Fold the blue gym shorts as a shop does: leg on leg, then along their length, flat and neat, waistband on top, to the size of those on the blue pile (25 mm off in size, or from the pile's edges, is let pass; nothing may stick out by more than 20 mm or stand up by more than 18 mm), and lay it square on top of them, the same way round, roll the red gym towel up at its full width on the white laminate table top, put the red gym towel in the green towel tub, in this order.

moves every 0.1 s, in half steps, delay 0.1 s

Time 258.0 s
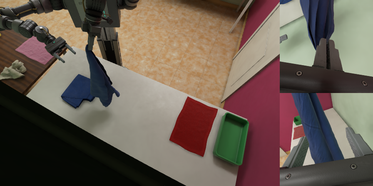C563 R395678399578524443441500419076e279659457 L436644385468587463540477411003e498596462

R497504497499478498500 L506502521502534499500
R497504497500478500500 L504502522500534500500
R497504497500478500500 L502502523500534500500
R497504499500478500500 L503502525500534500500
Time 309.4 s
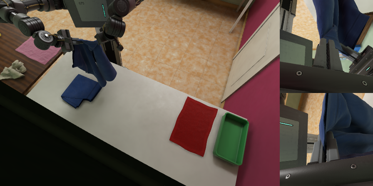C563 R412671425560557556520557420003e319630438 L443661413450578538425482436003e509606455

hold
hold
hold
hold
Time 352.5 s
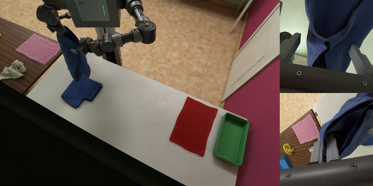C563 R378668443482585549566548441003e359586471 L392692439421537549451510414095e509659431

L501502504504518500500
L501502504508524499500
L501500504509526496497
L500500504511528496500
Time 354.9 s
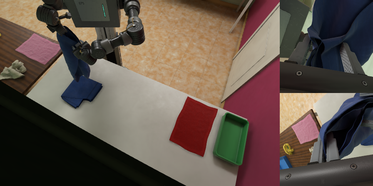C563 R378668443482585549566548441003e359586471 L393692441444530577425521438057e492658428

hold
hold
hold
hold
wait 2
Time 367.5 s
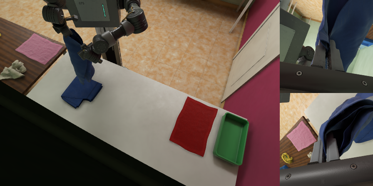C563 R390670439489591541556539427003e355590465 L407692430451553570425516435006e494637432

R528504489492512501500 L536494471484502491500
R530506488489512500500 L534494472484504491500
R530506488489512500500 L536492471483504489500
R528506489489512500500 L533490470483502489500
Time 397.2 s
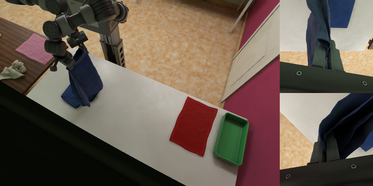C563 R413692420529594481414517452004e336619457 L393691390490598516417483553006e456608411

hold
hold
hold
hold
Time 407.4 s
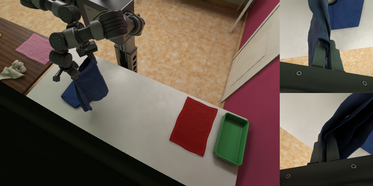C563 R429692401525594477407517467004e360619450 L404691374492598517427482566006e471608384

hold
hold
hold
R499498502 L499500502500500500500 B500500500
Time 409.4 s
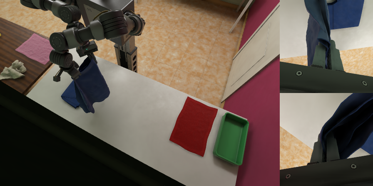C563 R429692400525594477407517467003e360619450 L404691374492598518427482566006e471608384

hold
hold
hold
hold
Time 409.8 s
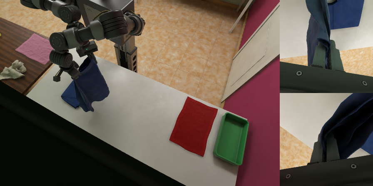C563 R429692400525594477407517467003e360619450 L404691374492598518427482566006e471608384

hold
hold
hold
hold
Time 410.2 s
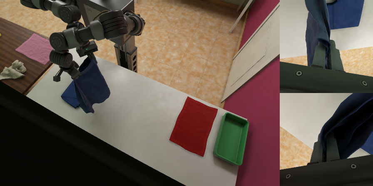C563 R429692400525594477407517467003e360619450 L404691374492598518427482566006e471608384

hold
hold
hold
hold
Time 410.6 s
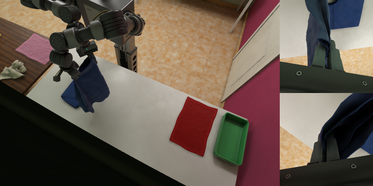C563 R429692400525594477407517467003e360619450 L404691374492598518427482566006e471608384

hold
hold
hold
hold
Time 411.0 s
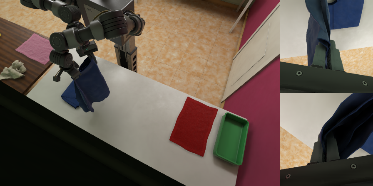C563 R429692400525594477407517467003e360619450 L404691374492598518427482566006e471608384

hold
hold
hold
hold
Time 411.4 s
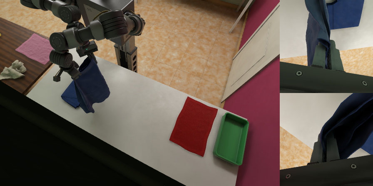C563 R429692400525594477407517467003e360619450 L404691374492598518427482566006e471608384

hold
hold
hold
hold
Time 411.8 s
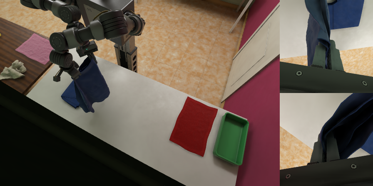C563 R429692400525594477407517467003e360619450 L404691374492598518427482566006e471608384

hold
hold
R501498503502500501500
R498498506503498502500 L499500502500498500500
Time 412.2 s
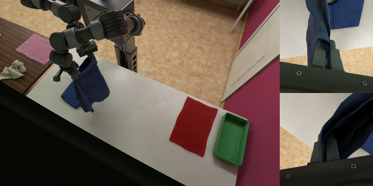C563 R429692400525594477407517467003e360618450 L404691374492598518427482566006e471608384

R495500507505496503500 L499502502502496501500
R494500508507496505500 L497502501503496499500
R492498509508494506500 L497502501503496499500
R490498510508494506500 L496504502503494499500
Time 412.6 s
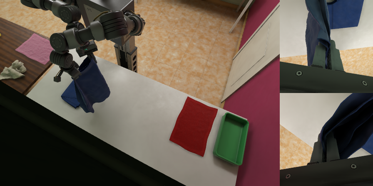C563 R428692402523595481408516465003e361618450 L404691375492598519425482564006e471609384

R489500512510492507500 L496504502503494499500
R489500512512492508500 L494504501504494501500
R489500512512492508500 L494504501504494501500
R489498512512492508500 L496504502504492501500
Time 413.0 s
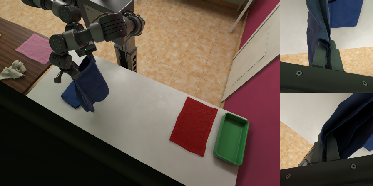C563 R426692403520597489409514461003e364616450 L403693375492597522423480560006e470611382

R489498512512492508500 L496504502503492499500
R491498513512492508500 L496504502503494499500
R491498513510492507500 L496504502503494499500
R489498512510492507500 L496504502502494501500
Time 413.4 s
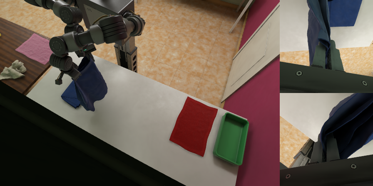C563 R424692405515599498411513457004e368615450 L403694376492597524420479556006e470612381

R490498510508494506500 L496502502502494501500
R493498510508494506500 L497502501502494501500
R494500508507496505500 L497502501503496499500
R495500507507496505500 L497502501502496501500
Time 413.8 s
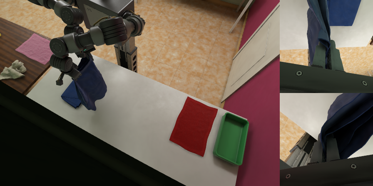C563 R422692407512599504412512453004e370614450 L402694376491596526418478552006e470614381

L497502501500498500500
L498500499
hold
hold
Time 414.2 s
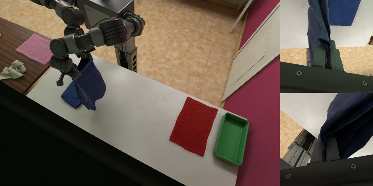C563 R422692407510599506413512452004e372614450 L402695376491596527417478551006e470614380

hold
hold
R502498504
hold
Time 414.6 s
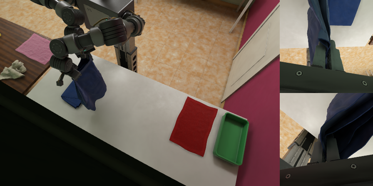C563 R422692407510599506413512452004e372614450 L402694376491596527417478551006e470614380

hold
hold
hold
hold
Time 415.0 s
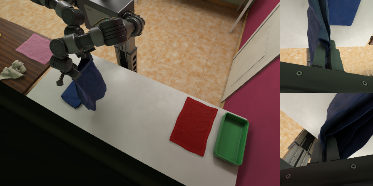C563 R422692407510599506413512452004e372614450 L402694376491596527417478551006e470614380

hold
hold
hold
hold
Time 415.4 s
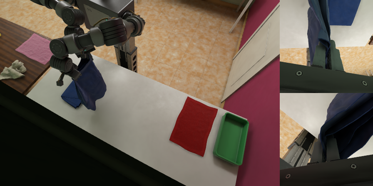C563 R422692407510599506413512452004e372614450 L402694376491596527417478551006e470614380

R501506503 L498508499
R501514503500502500500 L498516499
R501518503 L498520499
R501518503 L498520499499502502500
R501518503499502502500 L497518501
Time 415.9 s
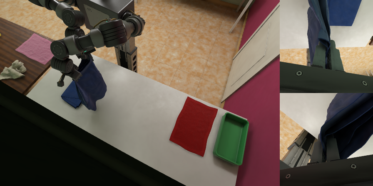C563 R422695407510599506413512453004e371616449 L402698377491596527417478551006e470616379

R502518504 L499518502
R502518504500502500500 L499518502
R501516506500502500500 L497518501
R499516504500504500500 L497516501499502502500
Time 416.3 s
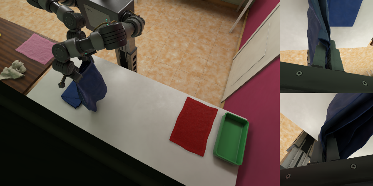C563 R422699408510599506412512454004e370618448 L402701377491596527418478552006e470618378

R501516503499506502500 L496516502497506501500
R501518506499506502500 L495516504496506502500
R501516506499506502500 L494514505496506502500
R501516506499508502500 L493514507498506503500
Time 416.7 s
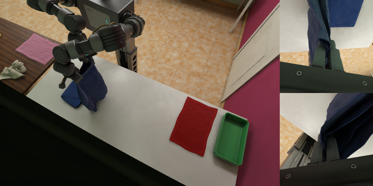C563 R422703408510599505411511457004e369620447 L401705378491596526420478555006e469619377

R501516506499508502500 L493514507498506503500
R500518507498508503500 L492514509497506501500
R500516507496506502500 L492514509497506501500
R500516507497506501500 L490514510496506502500
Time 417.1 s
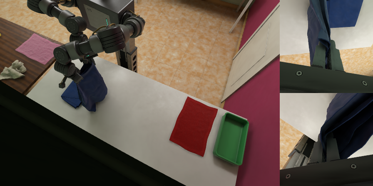C563 R422706408509600504409510461004e368622446 L400707379491596526422477558006e467620377

R500514507499508502500 L490512510498506503500
R500514507499508502500 L490512510498506503500
R500514507499506502500 L490512508499506502500
R499512504499506502500 L490510508497506501500
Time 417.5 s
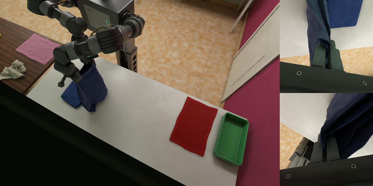C563 R422710410508600502407508465004e367624445 L398710382492596525425477562006e465622377

R498512506499506502500 L488510507496504502500
R497510508 L489508509
R496510509499502502500 L489508509
R493508510499500502500 L488508507499498502500
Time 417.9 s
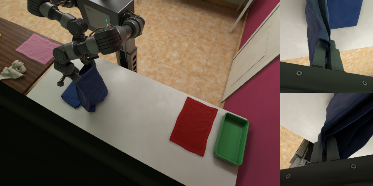C563 R421712410508600501406508467004e366626444 L397712383492597524427478564006e463623377

R492510512499498502500 L488508507499496502500
R489508512 L487506505498496503500
R487508513499498502500 L485506507
R485508514499496502500 L488506507496496502500
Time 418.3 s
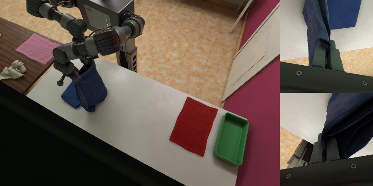C563 R419714412507600500406506467004e364626444 L395714385491597524426477563006e462624377

R485508514 L488506507
R485506514499498502500 L487506508499496502500
R485506514499498502500 L485506507499496502500
R485506514 L487504505
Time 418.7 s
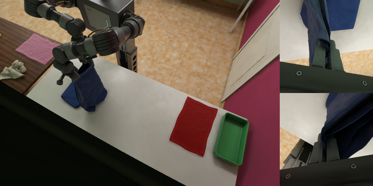C563 R416716414506600499407505465004e361627445 L393715386490597522424478562006e461625377

R485506514500498500500 L488504507496498502500e491496506
R485506514497496501500 L488504507496496502500
R487506515 L488504507
R488506514499498502500 L488504507499496502500
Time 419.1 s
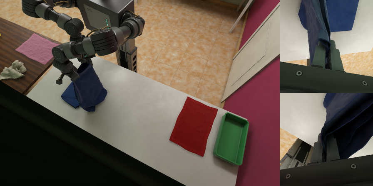C563 R413717417506600498408504462004e357627446 L390716388489597521423478560006e458625378

R489506512 L488504507
R490504510500498500500 L489504505498496503500
R490504510500498500500 L489504505
R489504512499498502500 L491502506
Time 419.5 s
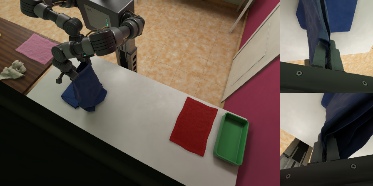C563 R410718418505600498408504461004e355628446 L388717389488597521422478559006e457626378

R489504512499498502500 L491502506497498501500
R489504512499498502500 L489502505497496501500
R489504512499498502500 L489502505
R490504510499498502500 L489502505499496502500
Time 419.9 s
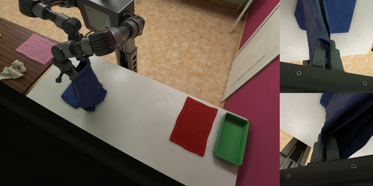C563 R408720420505600497409503459004e352628447 L386718391487597520421478557006e455627378

R490504510 L492502504498496503500
R490504510500498500500 L492502504
R490502510499498502500 L492502504
L493500503497498501500
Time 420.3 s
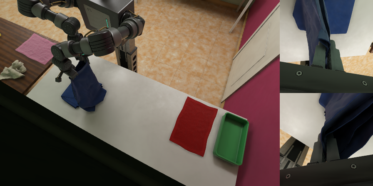C563 R406721422504600497409503458004e350628448 L385719392486597519420477556006e455627378

hold
R501500503500500500500
hold
hold
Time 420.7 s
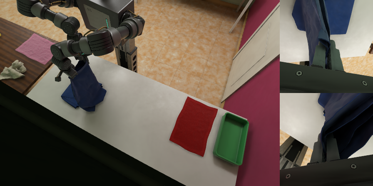C563 R405721422504600496410502457004e350628448 L384719393486597518420478556006e454627378

hold
hold
hold
hold
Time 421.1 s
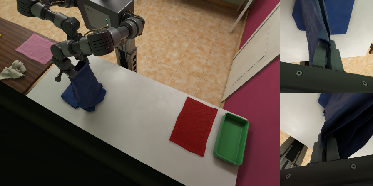C563 R405721422504600496410502457004e350628448 L384719393486597518420478556006e454627378

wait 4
R505490506503500499500 L503496502503500499500
R512482508505500496500 L507490505506502499500
R514478507505502496500e505484506 L509488504506502499500
R514478507505502496500 L509488504506502499500
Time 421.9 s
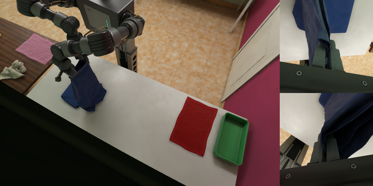C563 R406719423506600498410504457004e350627449 L385718393486597521420477556006e455627378

R513478506507502497500 L509486504506504499500
R513478506508502496500 L508486503504504498500
R512476503506502495500 L507486500505502496500
R511476502505502496500 L507486500507502497500
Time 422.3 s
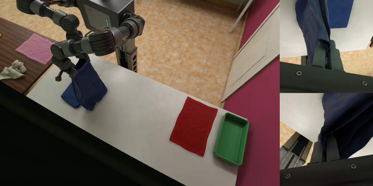C563 R409715424508600502409509459004e351625450 L387715394489596525421476557006e456626378

R508476503505502496500 L506484499506504499500
R509474501505502496500 L506484499506504499500
R509474501505502496500 L506484499506502499500
R507474500507500497500 L506484499506502499500
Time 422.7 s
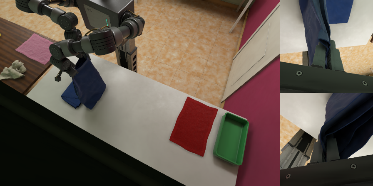C563 R411710424511599506409513460004e351623451 L389712394491595530422475557006e457625378

R507474500507500497500 L504484498504502498500
R506472499 L503484495
R504472498502500497500 L503484495
R505470496502500497500 L505482493500500500500
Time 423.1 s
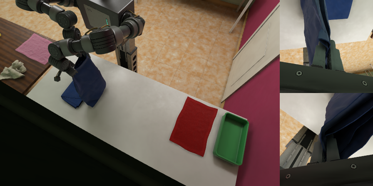C563 R411705423513599509409516460004e351621452 L390709394493594533422474558006e458624379

R505468496 L505480493
R505468496503500499500 L503480492500500500500
R503468495504500498500 L503482492
R505468493 L502482489501500498500
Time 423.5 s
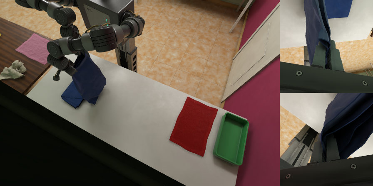C563 R412699422515598511410518460004e353618453 L390705393493594534422474557006e459621379

R502470494503502499500 L500480490
R500470493503500499500 L500478490
R499470494504500498500 L498480492
R499470494 L498480492500502500500
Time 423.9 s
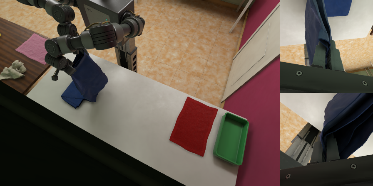C563 R412694420516598513410520461004e354615454 L391701391494594534422474557006e459619381

R497470493 L494478491
R495470494500502500500 L492476490499502502500
R491470492 L489474488
R488468489499504502500 L485474487499500504500
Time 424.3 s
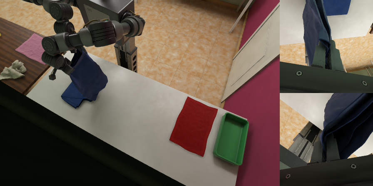C563 R411688418517598513410521461004e355612456 L390696390495593535423474558006e458617383

R486468488 L480472486
R486470488 L481472485498502503500
R483472489500502500500 L480474484498502503500
R483476489 L479478485
